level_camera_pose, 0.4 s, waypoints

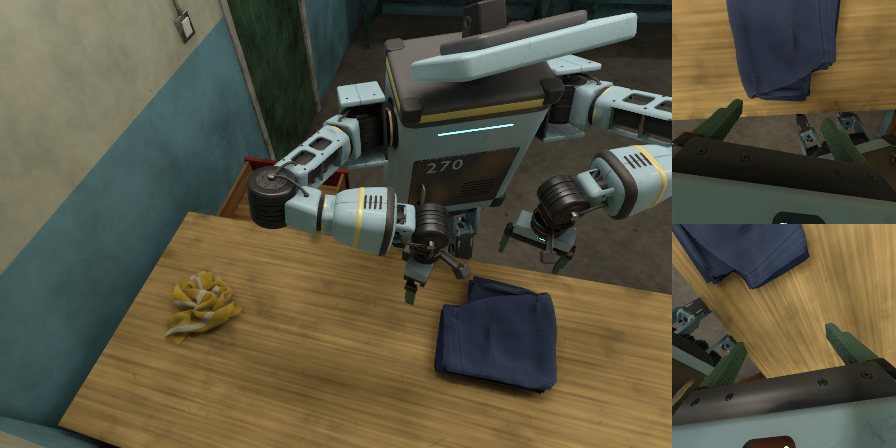R 118 809 424, -1 100 1, -49 0 -87, 110. L 371 800 462, 0 100 -1, -85 0 53, 110. Base. Camera 1893, -8 80 59, 100 10 0
R530702356499600501451500413110 L593700365500600499415500553110 B500500500

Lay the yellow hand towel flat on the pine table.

R529702356499600501451500413110 L592700366500600499415500553110 B486446420
